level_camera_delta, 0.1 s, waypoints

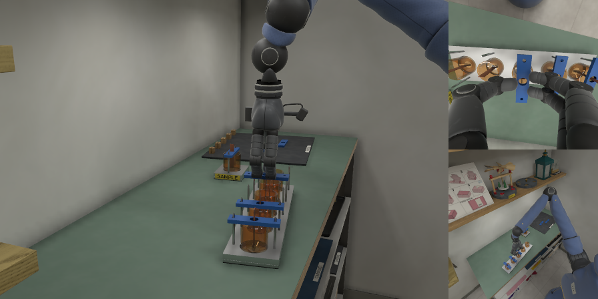R 96 301 930, 0 100 1, -22 1 -97, 17, tips 0 -21 159, 15 19 160, -15 19 160. Base. Camera 415, 0 25 97, 100 0 0

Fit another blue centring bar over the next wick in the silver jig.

R500500500500500500485t500504498i500497498m500496498 B500500500
